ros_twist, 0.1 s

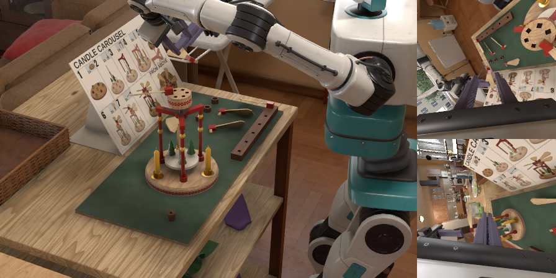R 570 -125 271, 40 82 -42, -36 -28 -89, 2. L 530 11 354, -16 -68 -72, 45 60 -66, 44. Base. Camera 119 1633 1109, 17 -83 -53, -98 -20 0

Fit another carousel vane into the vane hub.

right_twist: {linear: {x: 0.018, y: 0.115, z: 0.123}, angular: {x: 0.27, y: -0.39, z: 0.45}}
right_gripper: {position: 0.000}
left_twist: {linear: {x: 0.000, y: 0.000, z: 0.000}, angular: {x: 0.00, y: 0.00, z: 0.00}}
left_gripper: {position: 0.044}
cmd_vel: {linear: {x: 0.000, y: 0.000}, angular: {z: 0.00}}
